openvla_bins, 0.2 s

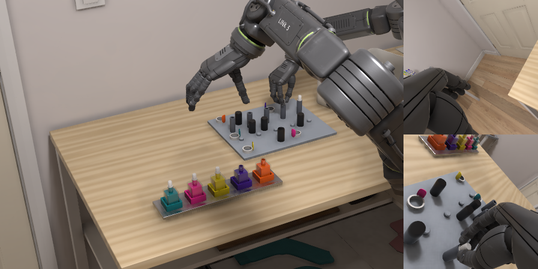R 241 -101 1980, 4 86 50, -82 32 -48, 6, tips 13 29 104, 21 47 106, 5 48 105, -8 34 56, -18 33 50. L 32 -64 1254, 4 86 50, 100 -4 -1, 81, tips 13 10 103, 18 -89 104, 3 -90 105, -11 -90 102, -24 -88 86. Base. Camera 993, -4 -86 -51

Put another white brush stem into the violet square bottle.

128 128 128 128 128 128 0 128 129 128 127 126 127 128 125 128 128 128 128 128 128 128 128 128 128 128 128 128 255 128 128 128 128 128 128 128 128 128 128 128 128 128 128 128 128 128 128
